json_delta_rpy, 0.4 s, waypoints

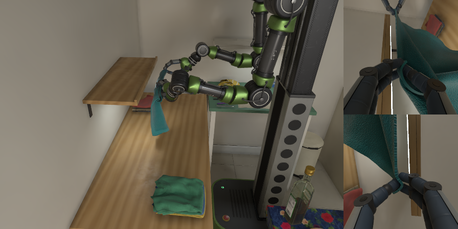R 560 -156 371, 97 19 -18, 17 3 98, 0, tips 0 -10 146, 12 5 147, -12 4 147. L 564 96 370, 51 -84 -17, -9 15 -99, 0, tips 0 7 145, 12 -4 146, -12 -5 147. Base. Camera 398 1243 891, 8 -86 -51, -100 -9 -1

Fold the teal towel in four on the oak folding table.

{"right": {"position": {"x": 0.5, "y": -0.4, "z": -1.0}, "rotation": {"roll": 0.1, "pitch": 0.0, "yaw": 0.0}, "thumb": {"thumb_x": 0.0, "thumb_y": 25.9, "thumb_z": -15.0}, "index": {"index_x": 0.0, "index_y": -20.4, "index_z": -10.6}, "middle": {"middle_x": 0.0, "middle_y": -20.5, "middle_z": -11.7}}, "left": {"position": {"x": 0.4, "y": 1.3, "z": 0.1}, "rotation": {"roll": 0.2, "pitch": 0.0, "yaw": 0.2}, "thumb": {"thumb_x": 0.0, "thumb_y": -24.3, "thumb_z": -14.3}, "index": {"index_x": 0.0, "index_y": 17.8, "index_z": -9.4}, "middle": {"middle_x": 0.0, "middle_y": 20.7, "middle_z": -11.0}}}
